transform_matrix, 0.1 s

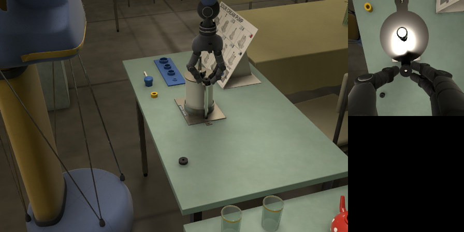R 617 -244 189, -1 1 -100, 100 1 -1, 26, tips 0 -28 176, 15 20 178, -15 21 178. Base. Camera 336 -1520 876, 10 83 -55, 99 -14 -3
matrix: -0.009 1.000 -0.005 0.617 1.000 0.009 0.008 -0.244 0.008 -0.005 -1.000 0.189; gripper: 0.026; thumb: 0.000 -0.028 0.176; index: 0.015 0.020 0.178; middle: -0.015 0.021 0.178
base: 0.000 0.000 0.000

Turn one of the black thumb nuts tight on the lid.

matrix: -0.251 0.968 -0.008 0.618 0.968 0.251 0.008 -0.244 0.010 -0.006 -1.000 0.192; gripper: 0.030; thumb: 0.000 -0.028 0.175; index: 0.015 0.024 0.178; middle: -0.015 0.025 0.178
